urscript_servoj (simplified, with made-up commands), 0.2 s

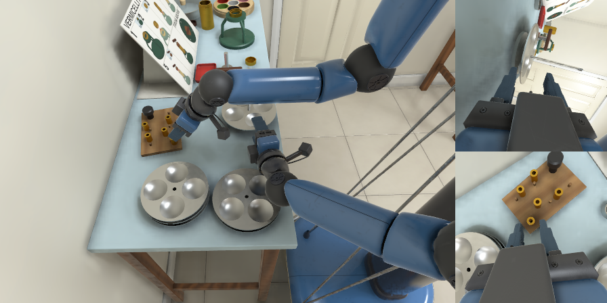R joints -4 4 90 -17 -61 28, 589 -232 892, 56 -21 -80, -34 -94 0, 33. L joints -43 4 64 99 -36 -20, 369 -234 880, 17 -96 -22, 4 -21 98, 52. Torso joints 777. Base. Camera 414 275 1442, 5 -61 -79, -100 0 -6
right: servoj([-0.0780, 0.0768, 1.5766, -0.2881, -1.0726, 0.4874])
right: rq_move(167)
left: servoj([-0.7539, 0.0695, 1.1197, 1.7247, -0.6312, -0.3528])
left: rq_move(113)
set_torso([0.777])
set_base([0.000, 0.000, 0.0000])

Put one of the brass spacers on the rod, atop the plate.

right: servoj([-0.0761, 0.0781, 1.5739, -0.2873, -1.0711, 0.4860])
left: servoj([-0.7433, 0.0615, 1.1307, 1.7167, -0.6403, -0.3459])
set_base([0.000, 0.000, -0.0003])
